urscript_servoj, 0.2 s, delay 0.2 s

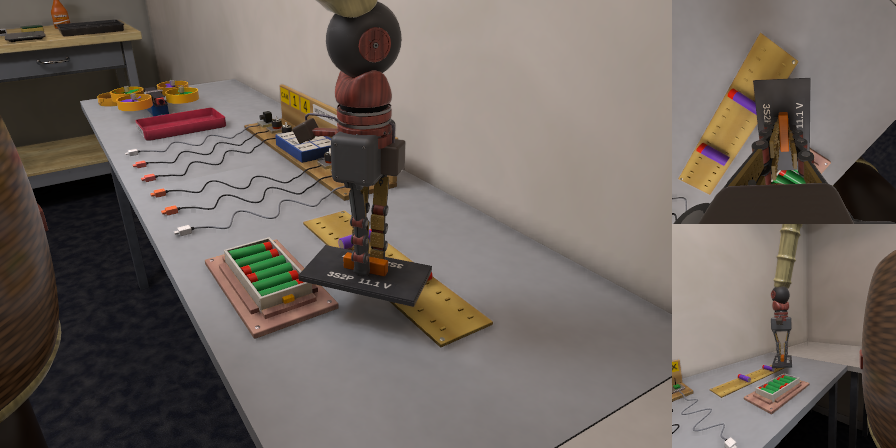R joints 27 38 38 84 -1 20 39, 521 -253 92, 0 -1 -100, -91 -42 0, 13. Torso joints 404. Camera 96 -689 463, 58 67 -47, 75 -66 -3
servoj([0.4755, 0.6654, 0.6556, 1.4707, -0.0138, 0.3423, 0.6784])
rq_move(230)
set_torso([0.404])

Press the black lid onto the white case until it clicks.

servoj([0.3073, 0.5962, 0.7113, 1.5690, 0.0003, 0.2620, 1.2992])
rq_move(242)
